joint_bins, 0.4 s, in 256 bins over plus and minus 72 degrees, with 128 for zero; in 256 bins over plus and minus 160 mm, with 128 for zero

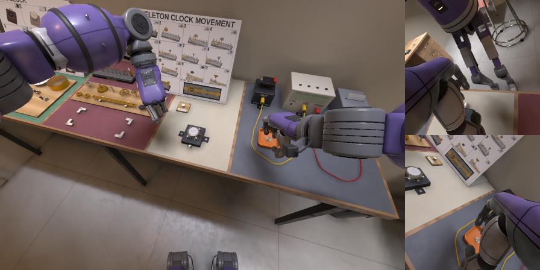R joints 123 70 -122 142 -147 60 -100, 395 -190 912, 0 0 -100, 98 18 0, 25, tips 17 20 107, 16 75 108, 7 44 74, -10 40 66. L joints 109 30 -93 68 118 -101 -120, 486 146 929, 1 0 -100, 93 36 1, 29, tips 16 -17 107, 16 -78 108, 6 -44 74, -10 -40 66. Torso joints 437. Base. Camera 155 1 1307, 56 0 -83, 0 -100 0

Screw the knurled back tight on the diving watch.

128 128 128 128 128 128 128 65 128 128 128 128 128 128 128 128 128 128 128 128 128 128 128 127 128 127 128 78 128 128 128 128 128 128 128 128 128 128 128 128 128 128 128 128
